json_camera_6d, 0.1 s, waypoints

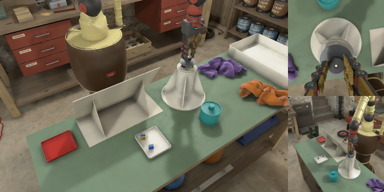R 219 -203 1068, 2 73 69, -91 30 -30, 32. Camera 1637, -2 -73 -68
{"arm": {"position": [0.219, -0.203, 1.068], "rotation": [0.424, 0.616, -0.664, -0.905, 0.303, -0.298], "gripper": 0.032}}

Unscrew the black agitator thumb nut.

{"arm": {"position": [0.220, -0.202, 1.068], "rotation": [0.456, 0.606, -0.652, -0.890, 0.324, -0.322], "gripper": 0.043}}
